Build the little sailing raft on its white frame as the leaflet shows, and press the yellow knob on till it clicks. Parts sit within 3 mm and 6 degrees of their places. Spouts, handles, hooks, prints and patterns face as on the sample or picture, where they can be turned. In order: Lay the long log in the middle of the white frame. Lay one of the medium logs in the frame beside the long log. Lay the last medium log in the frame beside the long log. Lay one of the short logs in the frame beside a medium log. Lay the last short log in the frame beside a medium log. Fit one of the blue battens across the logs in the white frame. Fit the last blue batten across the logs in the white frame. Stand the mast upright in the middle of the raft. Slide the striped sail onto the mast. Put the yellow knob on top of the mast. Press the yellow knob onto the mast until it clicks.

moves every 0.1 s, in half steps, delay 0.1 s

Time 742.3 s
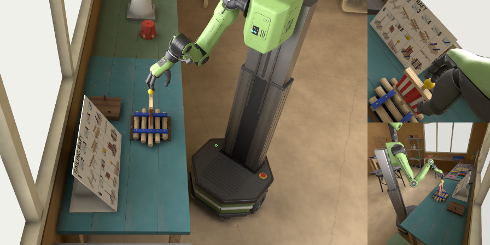C547 R497799590500600500410500457050t516515624i524579626m507580626r490540566e542799650

R509440491493498507500
R516438486487494510500
R522442485484490512500
R518458487486492512500
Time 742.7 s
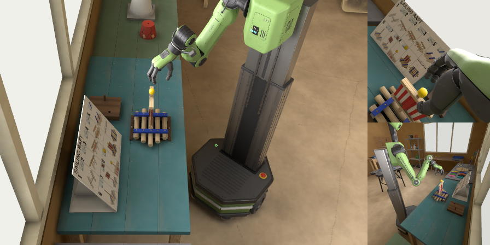C547 R499788588496600494411494455049t516515624i524579626m506579625r490540566e540798645

R513474492489494508500
R508488497
hold
R500500498
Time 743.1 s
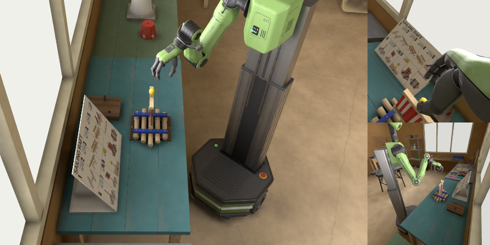C547 R502781586490599486414484452049t516515624i524579626m506579625r490540566e540798644

hold
hold
hold
hold
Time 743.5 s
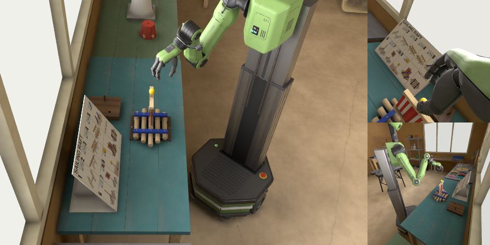C547 R502781585490599486414485452049t516515624i524579626m506579625r490540566e541798643

hold
hold
hold
hold
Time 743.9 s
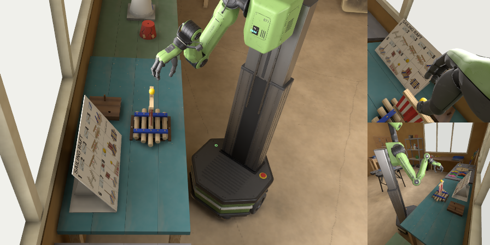C547 R502781585490599486414485452049t516515624i524579626m506579625r490540566e541798643

hold
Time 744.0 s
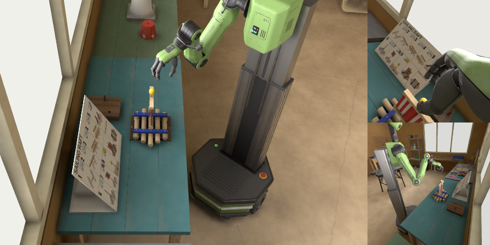C547 R502781585490599486414485452049t516515624i524579626m506579625r490540566e541798643

hold
hold
hold
hold
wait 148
done
